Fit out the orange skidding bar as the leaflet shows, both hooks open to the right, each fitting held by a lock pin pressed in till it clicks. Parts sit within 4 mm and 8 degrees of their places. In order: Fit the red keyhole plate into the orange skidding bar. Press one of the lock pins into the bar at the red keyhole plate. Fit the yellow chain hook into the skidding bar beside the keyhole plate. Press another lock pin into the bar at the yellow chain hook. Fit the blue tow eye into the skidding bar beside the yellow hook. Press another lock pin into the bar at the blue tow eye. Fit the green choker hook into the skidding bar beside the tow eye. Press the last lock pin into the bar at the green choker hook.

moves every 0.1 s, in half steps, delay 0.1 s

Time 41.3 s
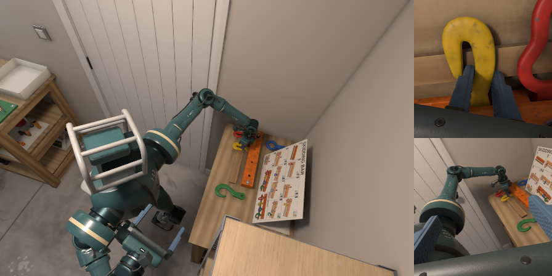C555 R481679297546520586585517451110e449738224 L576799436498600500559501581023e511712452

hold
L510504498500500497510
L510504498500500497504
L503502500
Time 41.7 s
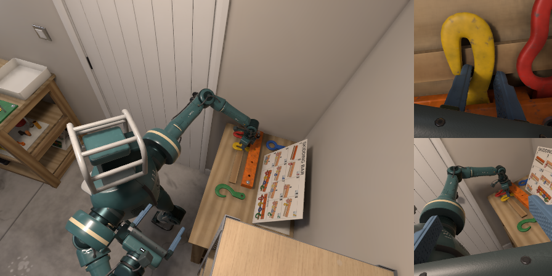C555 R481679297546521586585517451110e449738224 L577799436499600500559501580027e511712452

L499486502500498497500
L496466502
L494444498501502498500
L491438495501504498500
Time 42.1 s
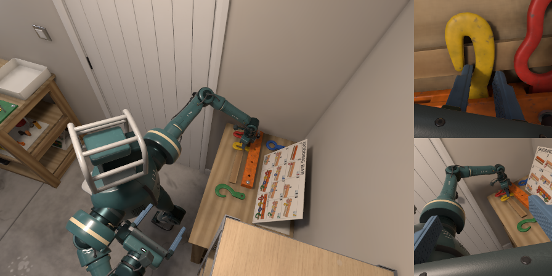C555 R481679298546521586585517451110e449738224 L576793436500600500559500580027e509708453

L495458496e486486507
Le488528516
L499502502e491550519
Le492546515
